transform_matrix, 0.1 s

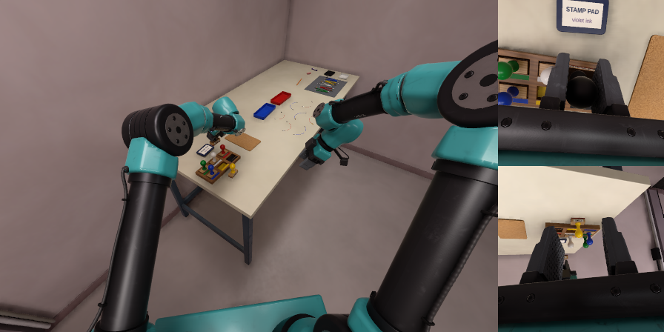R 554 -288 181, 14 47 -87, -96 27 0, 43. L 809 69 144, 34 37 -87, 74 -68 -1, 26. Camera 50 -10 703, 69 -8 -72, -12 -99 0
right matrix: -0.236 -0.962 0.137 0.554 -0.839 0.273 0.470 -0.288 -0.489 -0.004 -0.872 0.181; gripper: 0.043
left matrix: 0.589 0.735 0.336 0.809 0.635 -0.678 0.371 0.069 0.500 -0.005 -0.866 0.144; gripper: 0.026

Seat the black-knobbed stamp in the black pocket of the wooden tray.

right matrix: -0.236 -0.962 0.137 0.554 -0.839 0.273 0.470 -0.288 -0.490 -0.004 -0.872 0.181
left matrix: 0.584 0.740 0.333 0.795 0.639 -0.672 0.373 0.025 0.500 -0.005 -0.866 0.135; gripper: 0.012
